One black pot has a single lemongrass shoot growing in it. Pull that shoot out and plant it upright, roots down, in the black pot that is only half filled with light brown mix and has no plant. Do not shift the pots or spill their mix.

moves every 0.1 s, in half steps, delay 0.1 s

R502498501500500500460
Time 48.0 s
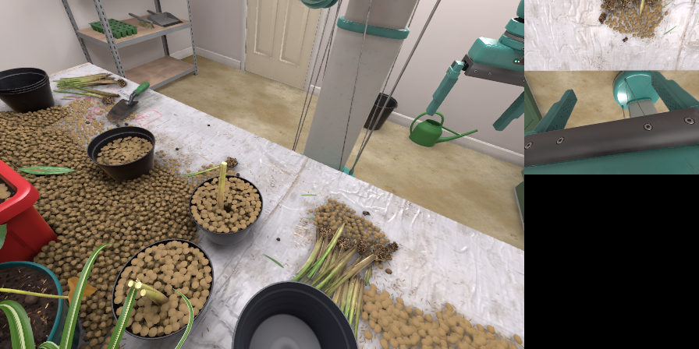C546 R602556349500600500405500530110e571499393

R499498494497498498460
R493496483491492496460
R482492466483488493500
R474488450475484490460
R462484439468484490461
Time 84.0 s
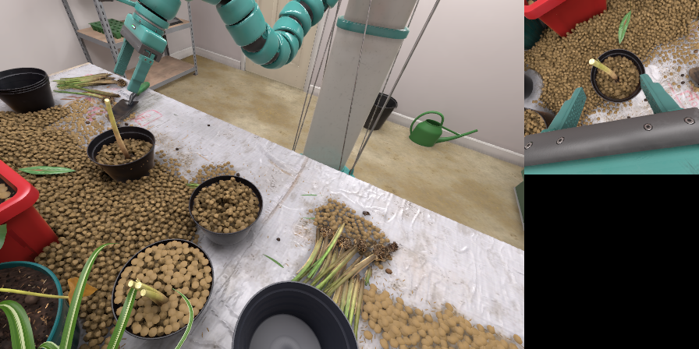C546 R427569386451581467438495579080e500549423

hold
hold
hold
hold
hold
hold
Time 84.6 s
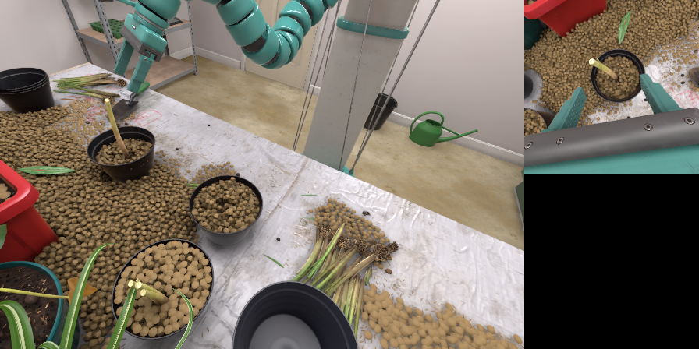C546 R427569386451581467438495579080e500549423

hold
hold
hold
hold
hold
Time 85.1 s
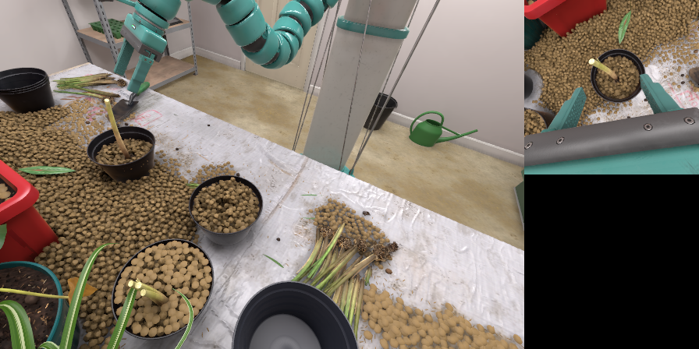C546 R427569386451581467438495579080e500549423

hold
hold
hold
hold
hold
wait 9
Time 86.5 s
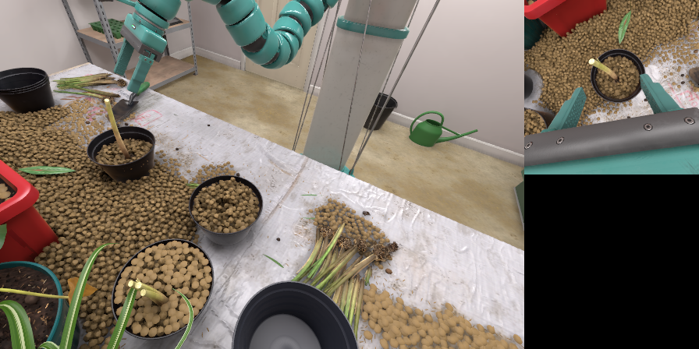C546 R427569386451581467438495579080e500549423

hold
hold
hold
hold
hold
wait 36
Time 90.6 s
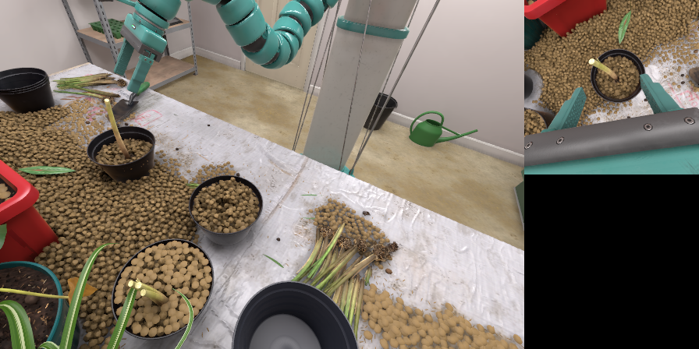C546 R427569386451581467438495579080e500549423

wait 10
R517504500496504495470
R536512498492510490500e529504493
R558522496490516483500e547502489
R574528495488520479500e557502484
R581528495485522475500
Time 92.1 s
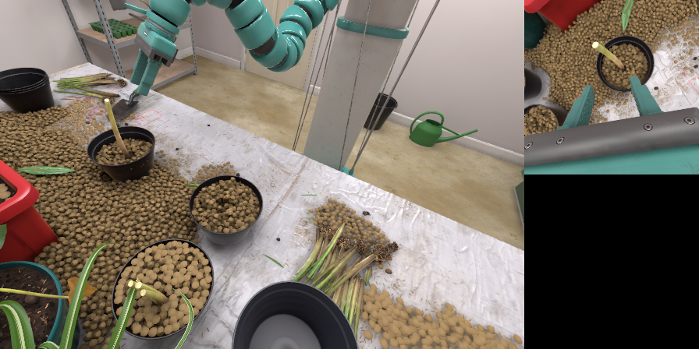C546 R438573385457583465447508585050e509550421

R584534495485524473500
R582534494485524473500
R582534494485524475500
R585532493485524475500
R585534493485522473500
